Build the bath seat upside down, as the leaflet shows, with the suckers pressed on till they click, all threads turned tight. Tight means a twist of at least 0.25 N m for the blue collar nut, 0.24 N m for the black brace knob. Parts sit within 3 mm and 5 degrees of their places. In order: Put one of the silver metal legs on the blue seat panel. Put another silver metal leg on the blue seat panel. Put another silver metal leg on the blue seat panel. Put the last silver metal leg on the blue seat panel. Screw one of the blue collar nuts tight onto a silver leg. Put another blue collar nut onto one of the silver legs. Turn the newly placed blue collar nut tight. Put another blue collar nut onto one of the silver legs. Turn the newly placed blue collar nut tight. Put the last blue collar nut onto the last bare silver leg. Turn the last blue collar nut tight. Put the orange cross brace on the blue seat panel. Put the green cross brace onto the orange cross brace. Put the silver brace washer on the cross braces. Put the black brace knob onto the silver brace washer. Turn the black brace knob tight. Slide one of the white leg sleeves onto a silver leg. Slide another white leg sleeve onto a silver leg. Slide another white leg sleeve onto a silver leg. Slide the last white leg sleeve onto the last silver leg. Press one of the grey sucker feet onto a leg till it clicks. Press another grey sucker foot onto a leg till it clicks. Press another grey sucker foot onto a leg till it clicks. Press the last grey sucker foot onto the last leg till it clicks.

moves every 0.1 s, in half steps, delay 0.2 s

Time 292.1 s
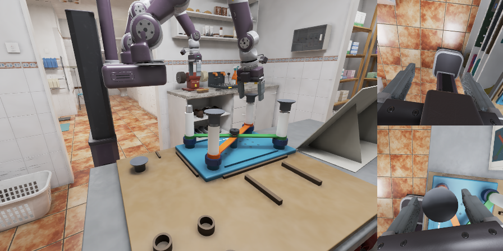C518 R570534441520597517567499426080e524416428 L511513546500600500542500409094e466407527

R453478458497488503500
R433500439496482506500
R426516431494476506500
R423526428492474507500
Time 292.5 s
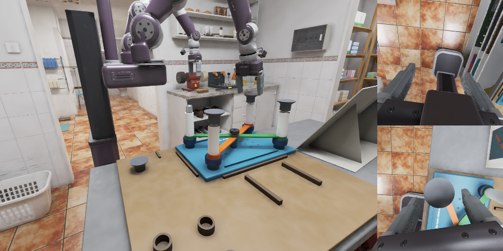C518 R565528437518597517570500429080e519411425 L510513546500600500542500409094e466407527

R420528427492474507500
R419528429492474507500
R417528430489472506500
R416528432491472505500
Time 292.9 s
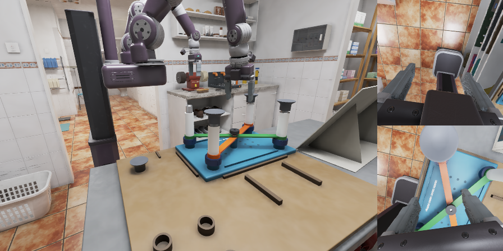C518 R550532421511598515582500443080e517410416 L511513546500600500542500409094e466407527

R415528435493474505500
R412528438492474503500
R411528441494472502500
R408528446497472503500
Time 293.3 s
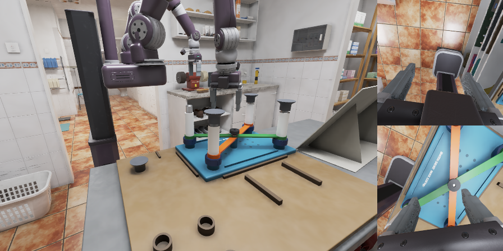C518 R533538407505599512592500460080e513412405 L511513546500600500542500409094e466407527

R408528450499474503500
R407528455500474500500
R404526458503472501500
R402526463507472502500
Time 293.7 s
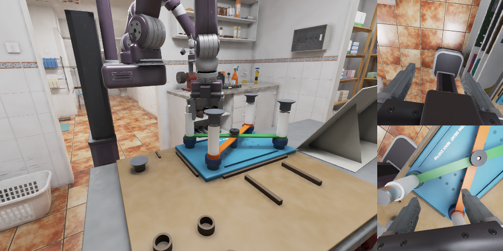C518 R514544394502599511598500480080e502417395 L510513546500600500542500409094e466407527

R401528468509474501500
R402526470510474503500
R401526472512472504500
R401526474515472505500
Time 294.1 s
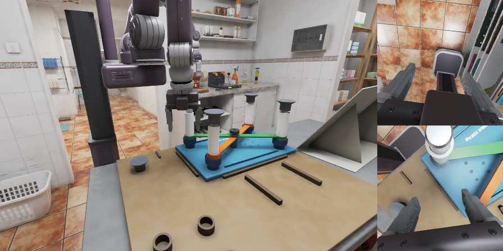C518 R493550386501599517600499500080e488423383 L510513546500600500542500409094e466407527

R405526477517474505500
R410532479517474507500
R414542480518474508500
R433544484516478509500
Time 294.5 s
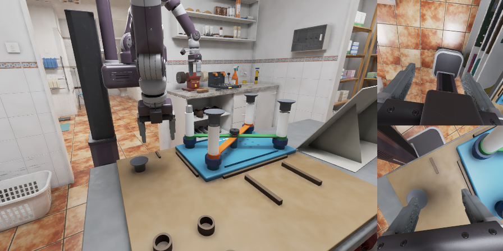C518 R472555380496596528598499520080e475429364 L510513546500600500542500409094e466407527

R463540492512484509500
R484528497506488506500
R496512499
hold
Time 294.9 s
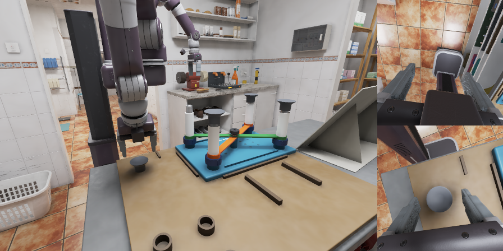C518 R458564377486591538594499535080e466441356 L510513546500600500542500409094e466407527

hold
hold
R497512503
R495524504
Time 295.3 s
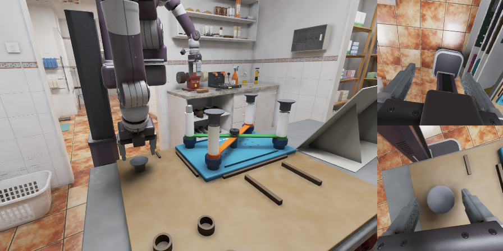C518 R458566376484591539593500537080e467443356 L510513546500600500542500409094e466407527

R496534506
R498536505502500499500
R499530503
R498520501
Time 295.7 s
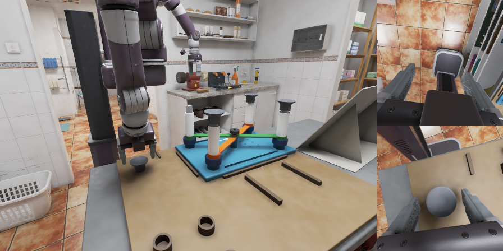C518 R457571377484591539593500537080e466448354 L510513546500600500542500409094e466407527

R499510503498500501500
hold
hold
hold
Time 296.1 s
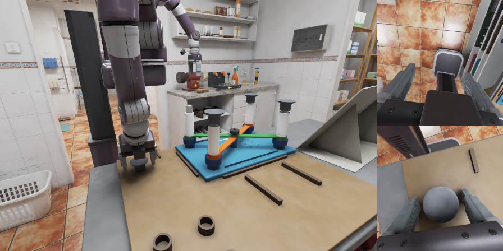C518 R457576377484590540593500537080e466454353 L510513546500600500542500409094e466407527

R498498501500500500460
R498498501500500500460
R500498500500500500460
R501498502500500500490
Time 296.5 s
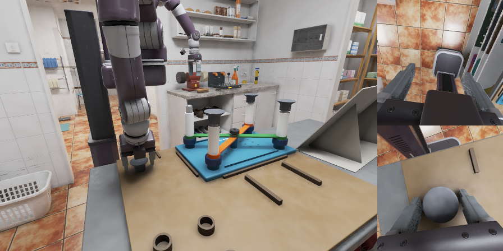C518 R457576377484591539593500537059e466453353 L510513546500600500542500409094e466407527

R499496503500500500490
R504482505500502500490
R512464509
R530448517500506500500
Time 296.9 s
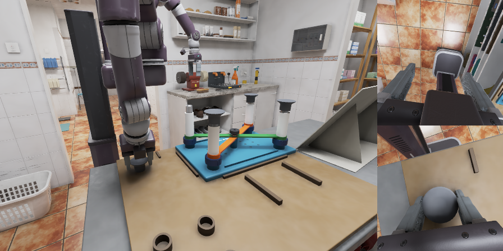C518 R457575377484590539593500537058e467453353 L510513546500600500542500409094e466407527

R546438526500512500500
R556430533502514499500
R561428533501514497500
R561428533501516497500
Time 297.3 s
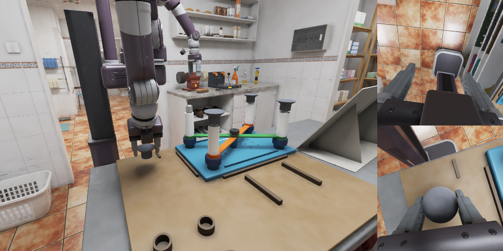C518 R463565380485591539594501533058e472443356 L510513546500600500542500409094e466407527

R559428534503516497500
R559428534503516497500
R561428533502516499500
R561426533502516499500
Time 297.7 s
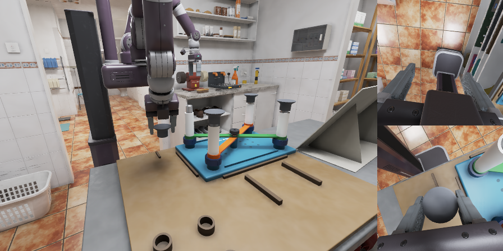C518 R479548388490591541598501521058e482427365 L510513546500600500542500409094e466407527

R561428533503514497500
R558432530503514497500
R551436528503514497500
R540450522504510499500
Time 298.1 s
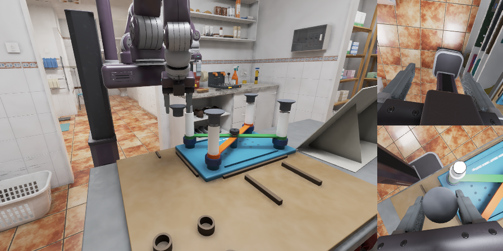C518 R492532394494591541599501511058e488412380 L511513546500600500542500409094e466407527

R526466514504506499500
R513482506502504499500
hold
R498498501
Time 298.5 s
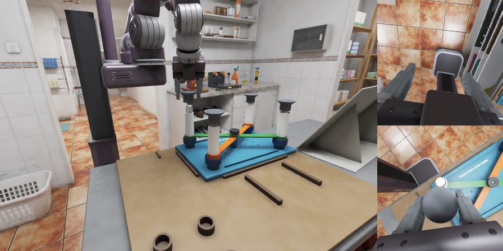C518 R500523398498591542600501504058e488404391 L510513546500600500542500409094e466407527

hold
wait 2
R499504520
R498512541
R497518550
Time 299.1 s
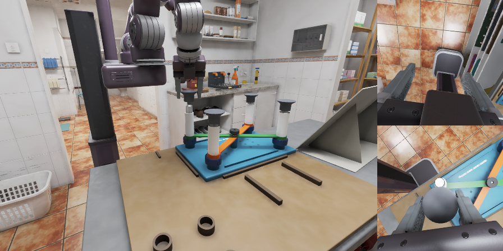C518 R500523398498590543600501504058e488404391 L510513546500600500542500409094e466407527

R496518548
R498520530
R498522511
R497524499
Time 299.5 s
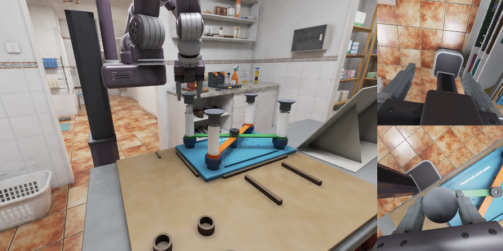C518 R501527408497591542600501504058e492406394 L511513546500600500542500409094e466407527

R497524499
R497522499
R496520501
R497516499
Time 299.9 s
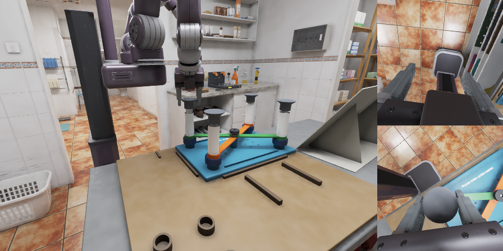C518 R501532409498590543600501504058e495411391 L510513546500600500542500409094e466407527

R497520499
R497522499
hold
hold
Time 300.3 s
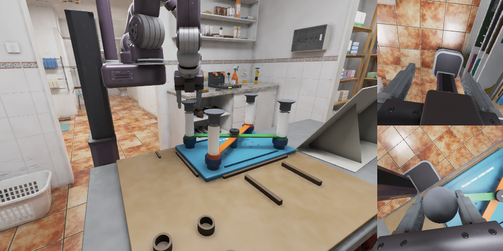C518 R500534410499590543600500504059e496412390 L510513547500600500542500409094e466407527

hold
R497512499
R497506499e507504495
R497500499
R497496499
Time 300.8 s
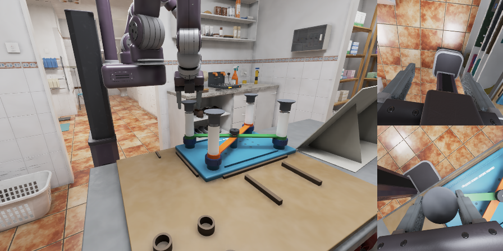C518 R500534410498590543600500504058e496413390 L510513546500600500542500409094e466407527

hold
R497494499
hold
hold
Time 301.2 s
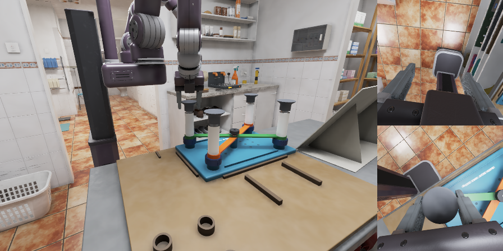C518 R501534410498590543600500504058e496413390 L511513546500600500542500409094e466406527

R498498501500500500500
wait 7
R498498501500500500515
hold
hold
hold
hold
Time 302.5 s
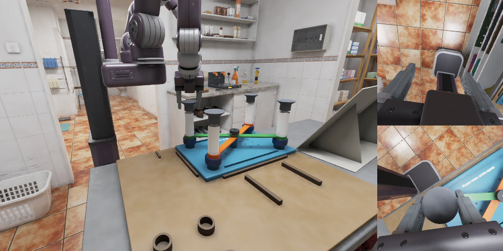C518 R501534410498590543600500504058e496413390 L510513546500600500542500409094e466406527

hold
R498494501
R498474501
R496448499
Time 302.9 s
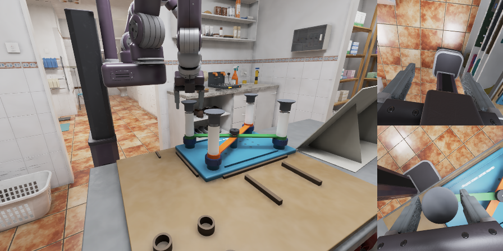C518 R501534410498590543600500504073e496412390 L511513546500600500542500409094e466406527

R496424501
R497416503e443436561
R495428504e446454556
R494450502
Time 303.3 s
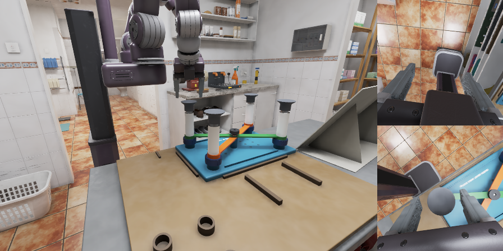C518 R501521409498591542600500504073e491403396 L511513546500600500542500409094e466406527

R498474501
hold
hold
hold
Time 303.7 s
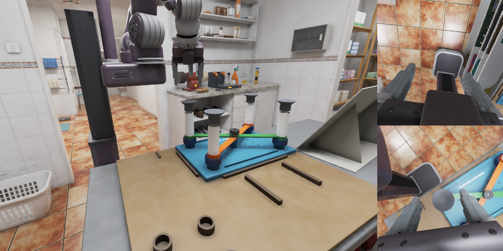C518 R500512410498591542600500504073e482396405 L510513546500600500542500409094e466406527

hold
hold
hold
hold
